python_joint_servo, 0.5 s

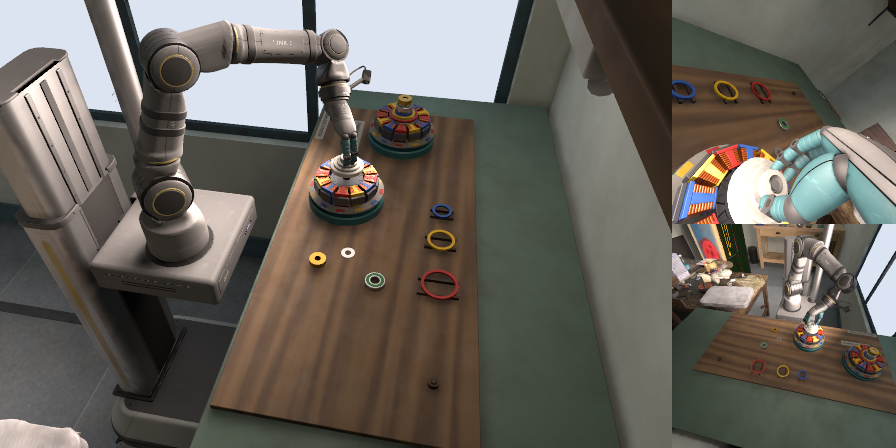R joints -39 9 1 97 -36 88 114, 410 147 138, 3 -1 -100, 36 -93 2, 23, tips 12 21 104, 20 56 106, 5 56 104. Torso joints 447. Base. Camera 545 -699 765, -13 71 -69, 98 18 0
arm.servo_j([-0.674, 0.149, 0.012, 1.685, -0.633, 1.532, 1.992])
arm.gripper.move(0.023)
arm.move_thumb(0.012, 0.021, 0.104)
arm.move_index(0.020, 0.056, 0.106)
arm.move_middle(0.005, 0.056, 0.104)
torso.move(0.447)
base.move(0.000, 0.000, 0.000)

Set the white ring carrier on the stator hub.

arm.servo_j([-0.673, 0.161, 0.012, 1.717, -0.635, 1.495, 2.018])
arm.gripper.move(0.008)
arm.move_thumb(0.013, 0.039, 0.099)
arm.move_index(0.019, 0.044, 0.102)
arm.move_middle(0.006, 0.048, 0.101)
